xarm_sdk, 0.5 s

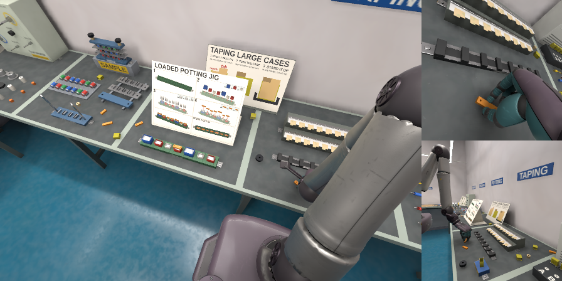R 379 -79 15, 0 0 -100, 88 -47 0, 2, tips 15 33 125, 16 57 126, 6 44 72, -10 40 64, -21 39 58. Base. Head 20 57. Camera 8 177 742, 52 19 -84, 34 -94 0
arm.set_servo_cartesian([379.1, -78.5, 15.2, 179.8, 0.0, 62.2])
arm.set_gripper_position(21)
arm.move_thumb(15.0, 33.2, 124.5)
arm.move_index(15.8, 57.3, 125.9)
arm.move_middle(6.4, 43.9, 71.8)
arm.move_ring(-10.0, 40.1, 63.8)
arm.move_little(-21.5, 39.3, 57.6)
base.move(0.0, 0.0, 0.0)
head.move(19.8, 56.7)

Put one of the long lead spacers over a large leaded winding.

arm.set_servo_cartesian([377.5, -67.7, 56.9, 180.2, 0.0, 62.3])
arm.set_gripper_position(0)
arm.move_thumb(15.2, 35.9, 123.9)
arm.move_index(16.1, 54.1, 125.3)
arm.move_middle(6.3, 43.8, 70.6)
arm.move_ring(-10.0, 40.2, 62.6)
arm.move_little(-21.2, 39.2, 57.3)
base.move(0.0, 0.1, 0.0)
head.move(19.6, 56.7)
